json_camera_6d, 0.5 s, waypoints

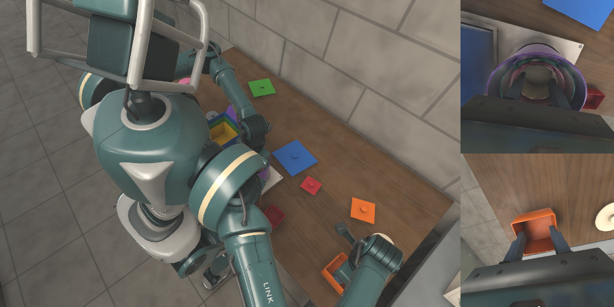R 308 322 674, 2 57 82, 81 -50 32, 49. L 74 44 868, 3 56 83, 62 64 -45, 46. Base. Camera 811, -2 -56 -83
{"right": {"position": [0.308, 0.322, 0.674], "rotation": [-0.593, -0.656, 0.468, 0.805, -0.498, 0.322], "gripper": 0.049}, "left": {"position": [0.074, 0.044, 0.868], "rotation": [0.781, -0.528, 0.334, 0.624, 0.638, -0.452], "gripper": 0.046}, "base": [0.000, 0.000, 0.000]}

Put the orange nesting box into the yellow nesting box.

{"right": {"position": [0.289, 0.211, 0.687], "rotation": [-0.374, -0.758, 0.534, 0.927, -0.319, 0.196], "gripper": 0.052}, "left": {"position": [0.074, 0.043, 0.866], "rotation": [0.781, -0.527, 0.333, 0.623, 0.638, -0.453], "gripper": 0.034}, "base": [0.000, 0.000, 0.000]}
